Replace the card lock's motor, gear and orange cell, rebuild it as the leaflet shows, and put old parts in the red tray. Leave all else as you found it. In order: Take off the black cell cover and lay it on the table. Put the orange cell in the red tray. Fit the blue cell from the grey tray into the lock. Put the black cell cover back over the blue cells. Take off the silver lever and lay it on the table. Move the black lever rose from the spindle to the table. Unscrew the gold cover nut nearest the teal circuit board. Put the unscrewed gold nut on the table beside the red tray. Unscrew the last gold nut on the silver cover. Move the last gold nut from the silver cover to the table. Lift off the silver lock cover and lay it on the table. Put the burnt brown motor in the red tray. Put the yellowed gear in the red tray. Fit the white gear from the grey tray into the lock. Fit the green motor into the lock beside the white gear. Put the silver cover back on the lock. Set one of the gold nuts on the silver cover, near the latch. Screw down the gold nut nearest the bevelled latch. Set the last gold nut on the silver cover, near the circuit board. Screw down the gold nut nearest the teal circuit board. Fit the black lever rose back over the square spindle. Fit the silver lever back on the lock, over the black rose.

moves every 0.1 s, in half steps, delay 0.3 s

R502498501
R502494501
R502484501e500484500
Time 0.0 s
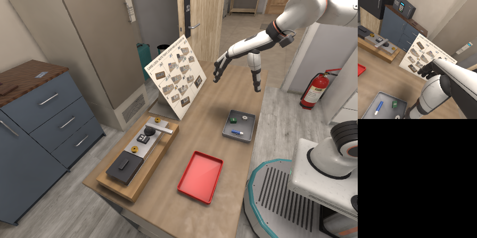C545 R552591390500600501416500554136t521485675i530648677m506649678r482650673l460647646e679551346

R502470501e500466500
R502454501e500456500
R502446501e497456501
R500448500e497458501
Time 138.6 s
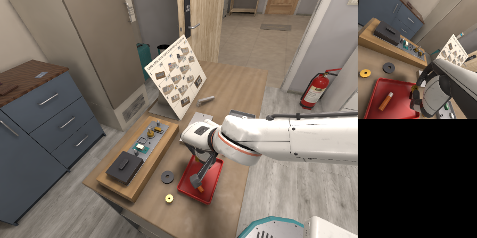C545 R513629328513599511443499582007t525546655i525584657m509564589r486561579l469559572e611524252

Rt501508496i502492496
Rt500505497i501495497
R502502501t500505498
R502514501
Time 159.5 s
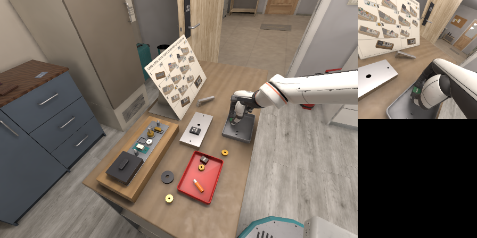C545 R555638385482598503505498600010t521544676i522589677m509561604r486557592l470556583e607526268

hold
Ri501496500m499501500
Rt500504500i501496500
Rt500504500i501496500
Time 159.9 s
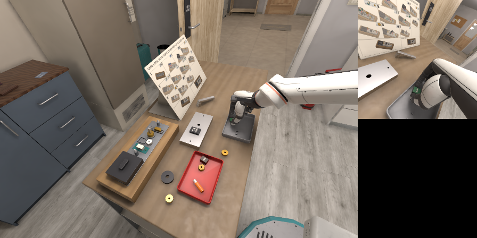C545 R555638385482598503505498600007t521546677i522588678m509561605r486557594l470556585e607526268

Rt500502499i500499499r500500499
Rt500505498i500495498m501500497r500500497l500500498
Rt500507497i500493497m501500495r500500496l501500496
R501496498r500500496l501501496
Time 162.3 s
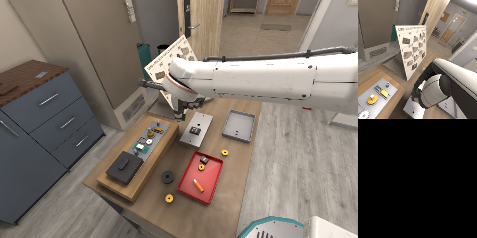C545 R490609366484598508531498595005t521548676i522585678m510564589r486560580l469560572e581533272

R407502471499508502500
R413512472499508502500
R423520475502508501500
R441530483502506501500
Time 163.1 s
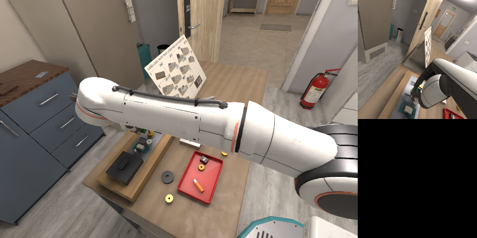C545 R455614355485598510544498590005t521548676i522585678m510564589r486560580l469560572e550557277

R502504501
hold
hold
hold
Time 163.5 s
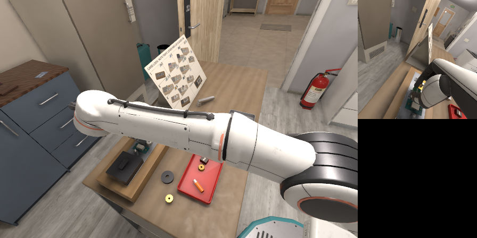C545 R453619355484598510545498589005t521548676i522585678m510564589r486560580l469560572e549558277

hold
hold
R504498500
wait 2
R502498501
hold
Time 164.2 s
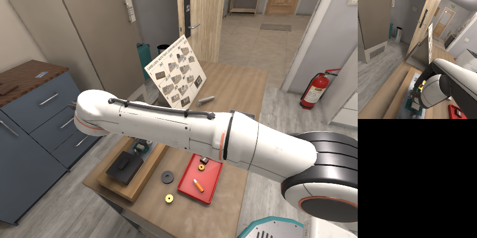C545 R454619355484598510545498589005t521548676i522585678m510564589r486560580l469560572e549558277

R504506502496502507500
R507518504491504518500
R511522506491504522500
R506516501
R503508499
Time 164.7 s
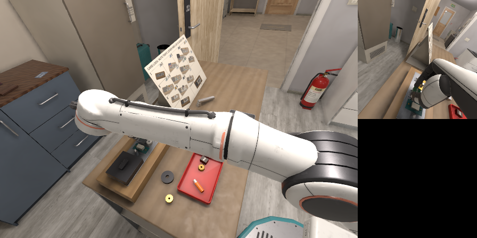C545 R453620355481598508546501589005t521548676i522585678m510564589r486560580l469560572e552556277

R503504499
R506502501
R510500503
R506498501502502492500
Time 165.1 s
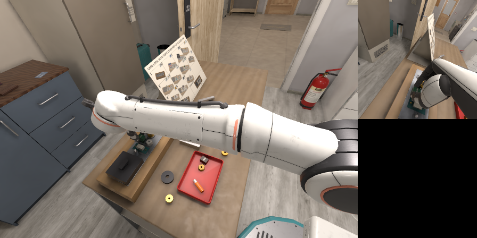C545 R454624355473596506546508588005t521548676i522585678m510564589r486560580l469560572e554553277

R495500497508502477500
R488508496509500475500
R491510495505500487500
R499506497
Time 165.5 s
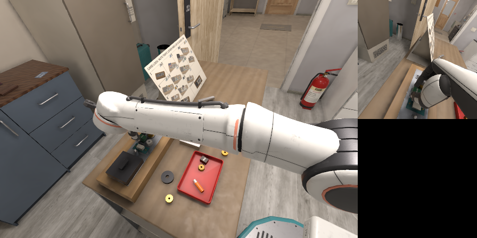C545 R455624356481598508547502588005t522548676i522585678m510564589r486560580l469560572e551557277

hold
hold
hold
R503488499
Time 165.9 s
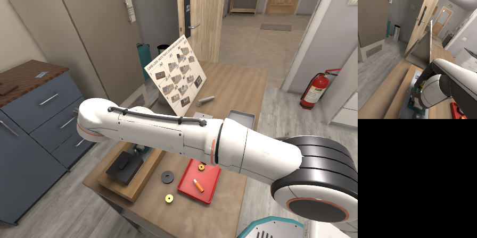C545 R454625355486599510547497588005t522548676i522585678m510564589r486560580l469560572e547562278

R503474499
R502464501
R503468499
R503480499
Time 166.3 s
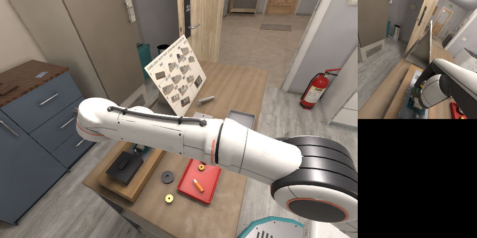C545 R454623355487599510547497588005t522548676i522585678m510564589r486560580l469560572e547562277

hold
hold
R502498501
hold
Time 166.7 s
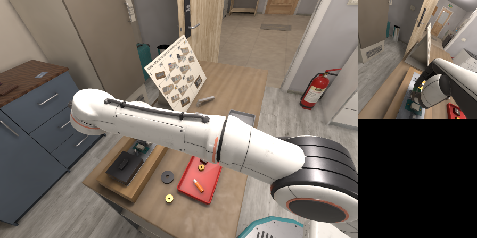C545 R454618355487599510547497588005t522548676i522585678m510564589r486560580l469560572e547562277

hold
R504506500496498507500
R506512501494496515500
R508514502494496520500
R507514499492496519500t501506499i501493498
R505512498
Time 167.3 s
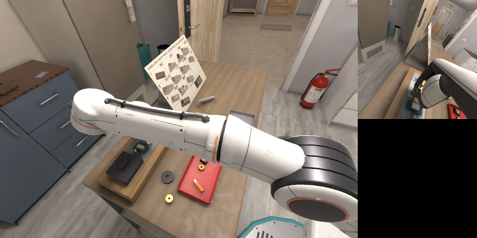C545 R453620355483598509546500589005t522548676i522585678m510564589r486560580l469560572e550558277

R503508499
R501506498501500503500
R504504500
R508500502
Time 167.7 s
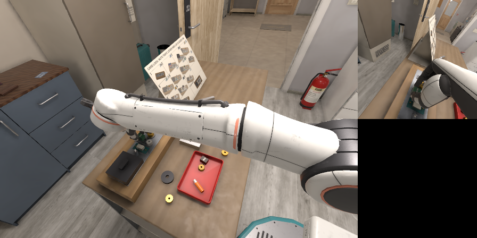C545 R454623355474596504544508589005t522548676i522585678m510564589r486560580l469560572e554553277

R508500502499500497500
R500502500504500484500
R492504498510500472500
R489508494509500480500
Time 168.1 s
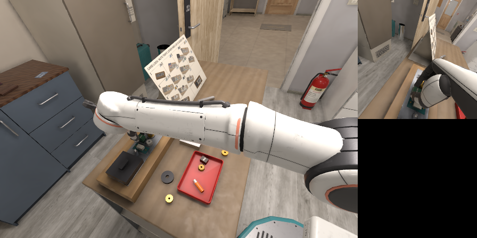C545 R454624355473596505544508589005t522548676i522585678m510564589r486560580l469560572e555552277

R496508495
hold
R503500499500500500500
hold
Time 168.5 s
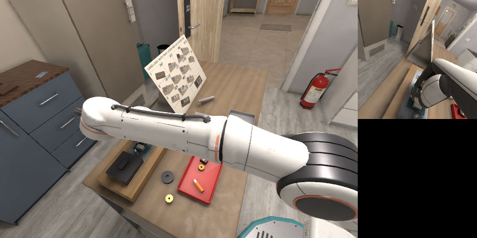C545 R453625355486599509544498590005t522548677i522585678m510564589r486560580l469560572e548560277

hold
R502496501t500505499i500495499
Rt500502500i500498500
Rt500499500i500501500
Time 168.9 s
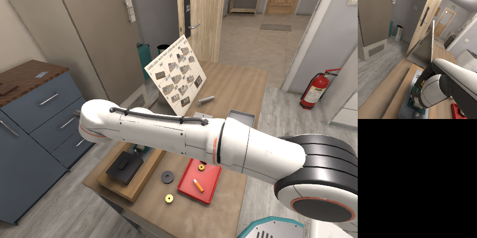C545 R453626355487599509544498590005t522548677i522585678m510564589r486560580l469560572e548560277

Rt500499500
R503496499t500498500i500502500
R503492499t501498500i500502500
R503484499t501497500i500503500
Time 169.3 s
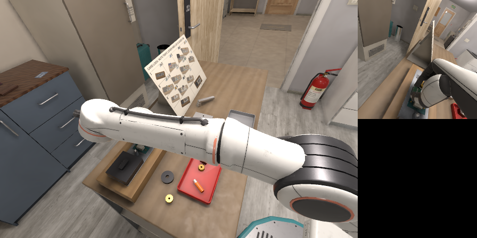C545 R453626355487599509544498590007t522547677i522586678m510564589r486560580l469560572e548561277

R503478499t500497500m500500503r500499502l500499502
R502470501i499502500m500498507r500499505l501497504
R502466501m500496508r500499505l501497508
R502476501m499499509r500498509l501499504
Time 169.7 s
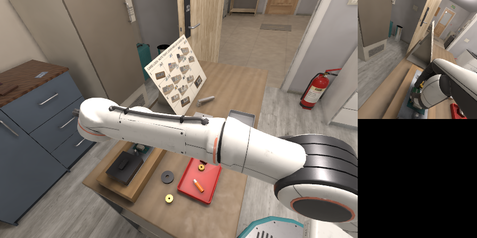C545 R453623355486599509544498590011t522544677i522589678m510564589r486560580l469560572e548560277

Rl500500502
Rm499501506r500499507l500500502
R503498499m500500503r500500503
Rm500500502r500500502
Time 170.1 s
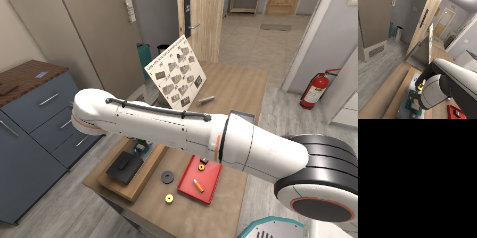C545 R453618355486599509544498590012t522543677i522591678m509561599r486558588l469557579e548561277

Rt499493501i499508502m500501501l501499501
Rt499476503i498527503l501499501
Rt499457501i499545500m500500502l501499502
Rt501453498i501545496r500500501l500500502
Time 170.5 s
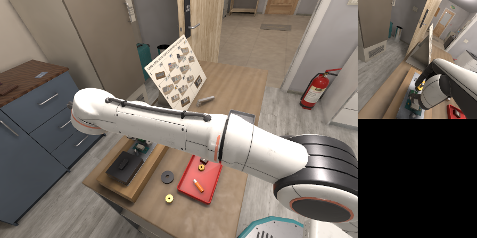C545 R453618355487599509544498590012t522543677i522591678m509561603r486557593l469557581e548561277

Rt501465496i502530495l500500502
Ri501513497l500500502
hold
hold
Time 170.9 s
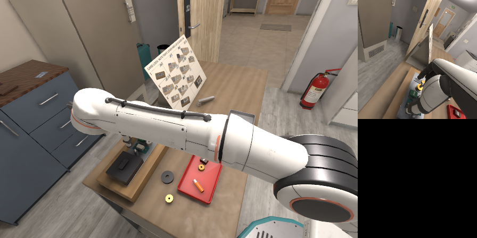C545 R453618355487599509544498590085t521495678i521641678m509562605r486557594l470556583e548561277

R515486506498488499500t500502501i500498501
R528476510499474497500t500508501i500493501
R543474516499468497500t500511501i500488501
R550484517499466497500t500513501i500489501
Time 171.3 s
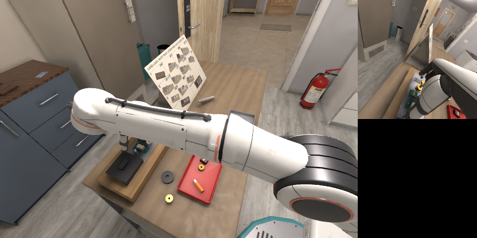C545 R454618355487599508541498591098t522485675i522647677m509562605r486557594l469556585e549559277

R553492519499464497500i500490500
R554494517499464497500i500495500
R554498517499464497500i500496500
R554498517499464497500t500501498
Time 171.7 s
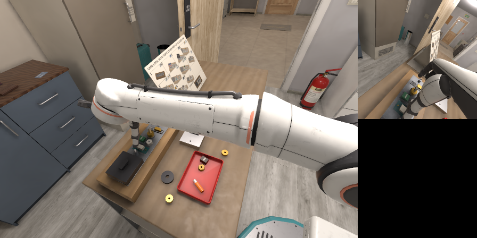C545 R462615358488599505520497598080t522497677i522634678m509562605r486557594l469556585e563544276

R554500517501466498500t500497499i500497500r500500499
R554502517501464498500t500503500i500493500m500500497r500500497l501500498
R552504516499464497500t499503500i499500500m500500501r499500500l501500500
R554506517499464497500t500505500i500499500m500500501r499500500
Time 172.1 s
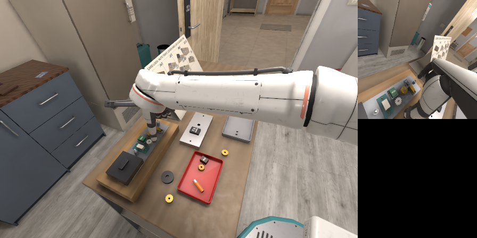C545 R475615362490600501489498599073t522501677i522628678m509562605r486557594l469556585e577536274

R554506517501466498500t500502500i500504500r500500501l500500501
R551506518501466498500
R550508517501466498500
R552510516501466498500
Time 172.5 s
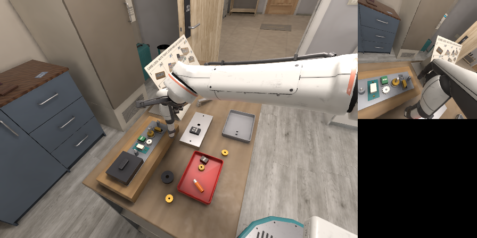C545 R485617365493600499464498593068t522504677i521626678m509562605r485557593l470556584e587531273

R552510516501464498500
R552512516501464498500
R550516517501466498500
R548516516501466498500
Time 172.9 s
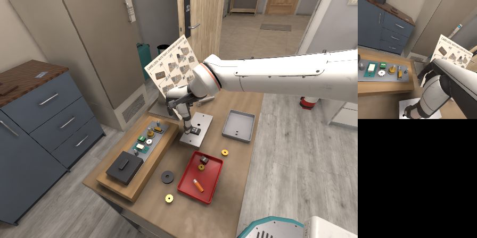C545 R498619369496600499438498578069t522504677i521629678m509562605r486557593l470556585e593529273

R547520514501466498500
R545524513501464498500
R536526510503468499500
R525526509503474499500
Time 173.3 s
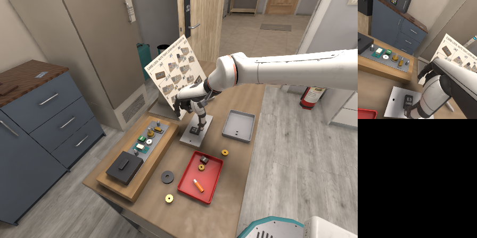C545 R507623372498600500421499562069t522504677i521629678m509562605r486557593l470556585e596529276

R512518502500486500500
hold
hold
hold
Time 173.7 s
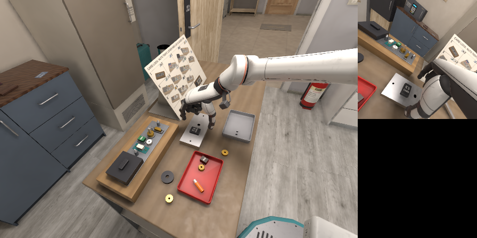C545 R514628374499600501410498543069t522504677i521629678m509562605r486557593l470556585e597531280

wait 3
R502498496
hold
hold
R501498498
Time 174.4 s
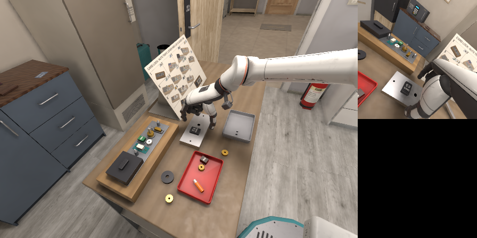C545 R514629374499600501410498543069t522504677i521629678m509562605r486557593l470556585e597531280

hold
R501506498
R500522500
R498532499
R501534498
R501528498
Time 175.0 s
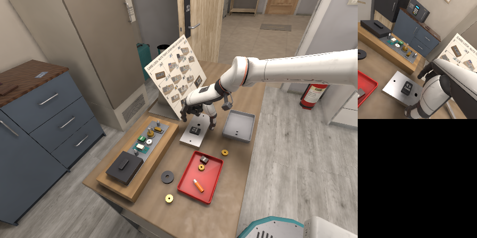C545 R513631374499600501410498543069t522504677i521629678m509562605r486557593l470556585e596531281

R503526499
R501516498
R501506498
hold
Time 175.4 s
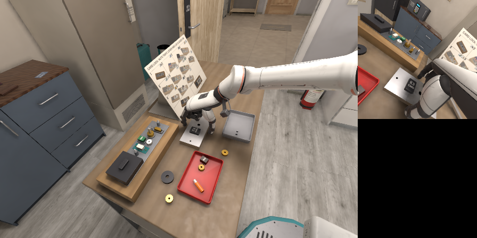C545 R513638374499600501410499543069t522504677i521629678m509562605r486557593l470556585e595532283

hold
Rt500504500i500496500
hold
Rt500504500i500496500
Rt500504500i500496500
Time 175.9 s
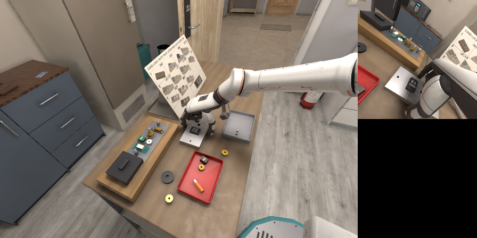C545 R513639374499600501410498543067t522506677i521626678m509562605r486557593l470556585e595532283

Ri500496500
Rt500504500i500496500
Rt500504500i500496500
Ri500501500
Rt499500500i500499500
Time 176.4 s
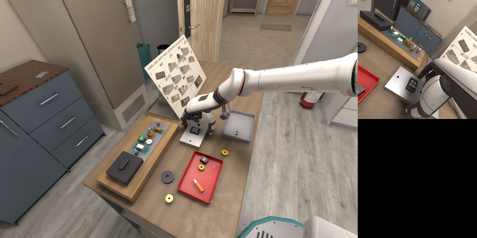C545 R513639374499600501410498543059t522512677i521621678m509562605r486557593l470556585e595532283

Rt500518499i501481499m500500498r500500498l500500498
Rt502538495i503461495m500499495r500500496l501500496
Rt504552489i505449489r500500496l501501496
R503490499m500500495r500500496l501501496
R503474499t504553487i505448487m500500495r500500496l501501496
R493454496r500501496
R482440491t503552488m500500496r500501496l500501497
